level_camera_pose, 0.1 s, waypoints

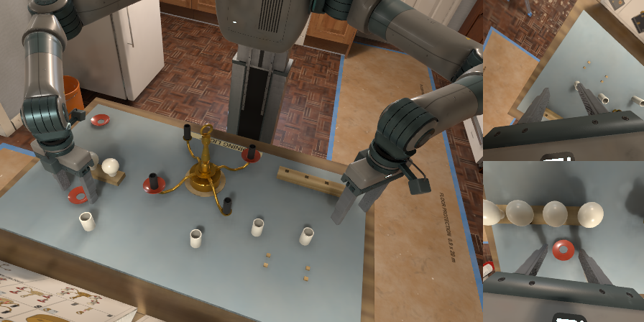R -354 722 520, 0 100 0, 91 0 -41, 80. L 309 587 413, -1 100 0, -88 0 -47, 72. Base. Camera 757, 8 73 68, 99 -10 0
R411680380500600500591500459080 L577647353499600500412500453072 B500500500

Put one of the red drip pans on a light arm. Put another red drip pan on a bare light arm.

R411683380500600500591500459080 L577647354
